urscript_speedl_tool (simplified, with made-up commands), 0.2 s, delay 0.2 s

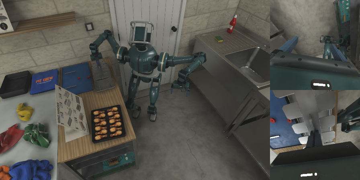R -439 1000 1310, 1 100 0, 95 -1 32, 4. L 303 972 839, 0 100 0, -94 0 33, 110. Base. Camera 1998, -4 73 68, 100 6 0

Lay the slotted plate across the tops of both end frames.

right: speedl(in_tool([-0.002, -0.004, 0.011, 0.00, 0.00, 0.00]), a=5)
right: rq_move(254)
left: speedl(in_tool([0.000, 0.000, 0.000, 0.00, 0.00, 0.00]), a=5)
left: rq_move(0)
set_base([0.000, 0.000, 0.00])
